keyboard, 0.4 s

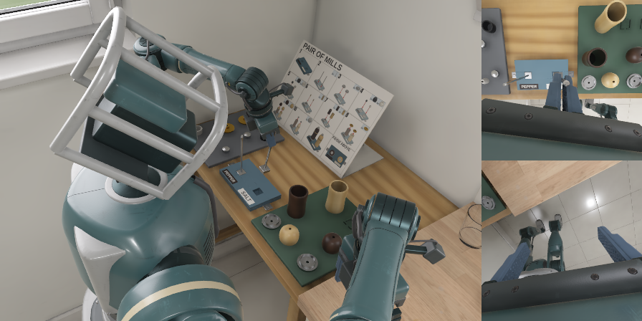R 204 653 394, 0 100 0, 32 0 -95, 110. L 92 750 942, 27 95 17, 29 9 -95, 5. Base. Camera 977, 1 66 75, 100 -2 0

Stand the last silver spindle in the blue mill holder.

L> a10 f49 w5 x5
